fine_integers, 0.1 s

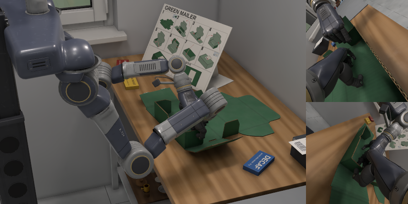R 507 -127 840, 17 0 -99, -2 100 0, 0, tips 19 37 106, 20 51 107, 6 46 63, -10 43 56, -22 42 51. L 526 -16 808, 2 -2 -100, -3 100 -2, 38, tips 15 -11 114, 14 -85 117, 6 -44 74, -10 -40 66, -21 -39 60. Base. Camera -191 -1319 1769, 35 79 -50, 91 -41 0
50658,-12700,84023,-297,29687,0,0,1880,3694,10567,1951,5085,10709,632,4564,6339,-1008,4268,5603,-2209,4231,5080,52601,-1616,80831,-414,31244,-326,3830,1527,-1106,11393,1439,-8514,11656,614,-4359,7406,-1016,-4010,6587,-2119,-3917,5999,0,0,0

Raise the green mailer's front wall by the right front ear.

50656,-12744,84062,-276,29670,-5,30,1880,3794,10567,1951,4985,10709,629,4555,6337,-1059,4224,5573,-2147,4148,5148,52239,-1433,79575,-342,31387,12,4159,1697,-842,11480,1596,-8652,11839,613,-4353,7405,-1024,-4015,6581,-2087,-3918,5986,-1,3,1
